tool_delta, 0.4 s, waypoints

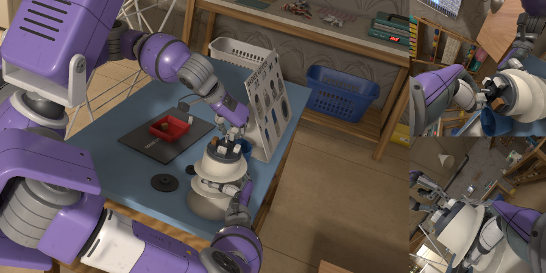R 173 691 950, -61 2 79, 79 -10 61, 96, tips 14 -15 122, 21 105 124, 4 101 127, -13 118 115. L 175 576 979, 18 87 47, -94 0 35, 10, tips 15 -28 124, 16 -62 126, 6 -44 67, -10 -42 59. Base. Camera 807, 9 52 85, 98 -17 0

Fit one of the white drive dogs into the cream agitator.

R500500500500500500493t498531505i500490503m500488501r500496501 L501500503499496501490t500494499i501505499m500500500r500500500 B500500500
